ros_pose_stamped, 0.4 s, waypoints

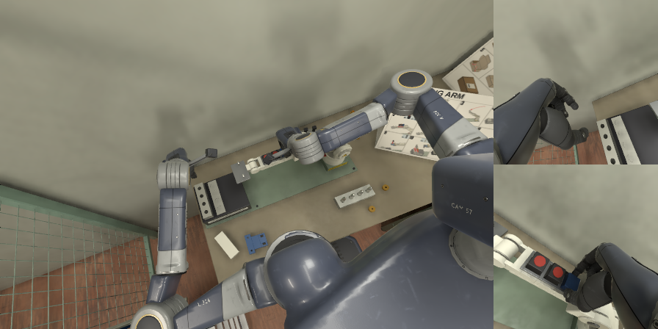R 451 80 285, 0 0 -100, 100 -1 0, 12, tips 16 27 124, 16 64 126, 6 45 63, -10 43 56, -22 42 51. L 473 401 362, 0 0 -100, -98 -18 0, 21, tips 15 -22 125, 15 -73 126, 6 -43 74, -10 -41 66, -22 -39 59. Base. Camera 98 245 1065, 41 -3 -91, -34 -93 -13
right_pose: {position: {x: 0.4513, y: 0.0796, z: 0.2853}, orientation: {x: 0.710, y: 0.704, z: -0.002, w: 0.001}}
right_gripper: {position: 0.0117}
right_thumb: {thumb_x: 0.0162, thumb_y: 0.0275, thumb_z: 0.1242}
right_index: {index_x: 0.0157, index_y: 0.0637, index_z: 0.1256}
right_middle: {middle_x: 0.0065, middle_y: 0.0446, middle_z: 0.0627}
right_ring: {ring_x: -0.0099, ring_y: 0.0430, ring_z: 0.0557}
right_little: {little_x: -0.0219, little_y: 0.0416, little_z: 0.0511}
left_pose: {position: {x: 0.4731, y: 0.4011, z: 0.3624}, orientation: {x: 0.767, y: -0.642, z: 0.000, w: 0.002}}
left_gripper: {position: 0.0213}
left_thumb: {thumb_x: 0.0148, thumb_y: -0.0216, thumb_z: 0.1247}
left_index: {index_x: 0.0146, index_y: -0.0728, index_z: 0.1259}
left_middle: {middle_x: 0.0065, middle_y: -0.0431, middle_z: 0.0736}
left_ring: {ring_x: -0.0098, ring_y: -0.0407, ring_z: 0.0656}
left_little: {little_x: -0.0218, little_y: -0.0394, little_z: 0.0592}
base: {forward: 0.0000, left: 0.0000, turn_left: 0.000}

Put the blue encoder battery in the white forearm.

right_gripper: {position: 0.0197}
right_thumb: {thumb_x: 0.0161, thumb_y: 0.0214, thumb_z: 0.1243}
right_index: {index_x: 0.0156, index_y: 0.0704, index_z: 0.1258}
right_middle: {middle_x: 0.0065, middle_y: 0.0441, middle_z: 0.0641}
right_ring: {ring_x: -0.0101, ring_y: 0.0424, ring_z: 0.0558}
right_little: {little_x: -0.0215, little_y: 0.0416, little_z: 0.0511}
left_pose: {position: {x: 0.4731, y: 0.4011, z: 0.3626}, orientation: {x: 0.767, y: -0.642, z: 0.000, w: 0.002}}
left_gripper: {position: 0.0211}
left_thumb: {thumb_x: 0.0150, thumb_y: -0.0210, thumb_z: 0.1247}
left_index: {index_x: 0.0144, index_y: -0.0723, index_z: 0.1259}
left_middle: {middle_x: 0.0064, middle_y: -0.0433, middle_z: 0.0739}
left_ring: {ring_x: -0.0099, ring_y: -0.0406, ring_z: 0.0650}
left_little: {little_x: -0.0216, little_y: -0.0394, little_z: 0.0592}
